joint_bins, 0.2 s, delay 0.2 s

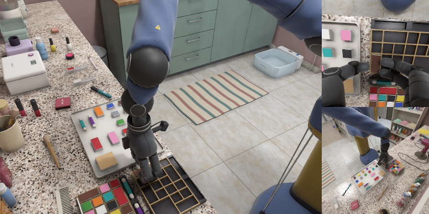R joints -44 131 28 114 -58 17 68, 675 -446 28, -1 -1 -100, 26 97 -1, 25, tips 0 -25 159, 15 22 160, -15 22 160. Torso joints 537. Base. Camera 967 -55 667, -53 -56 -64, -73 68 0

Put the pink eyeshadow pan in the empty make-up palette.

141 117 120 137 122 125 123 43 128 128 128 128 128 128 128 128 128 128 128 128 128
